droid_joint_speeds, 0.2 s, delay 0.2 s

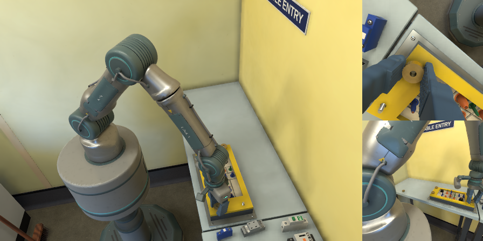R joints 56 36 113 0 31 -59, 310 -414 61, 0 0 -100, -5 100 0, 26. Torso joints 234. Base. Camera 40 -889 973, 27 69 -67, 89 -45 -11

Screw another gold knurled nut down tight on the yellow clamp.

[-0.01, 0.06, -0.14, 0.01, 0.11, 2.10, 1.00, 0.000, 0.000, 0.000, 0.00]
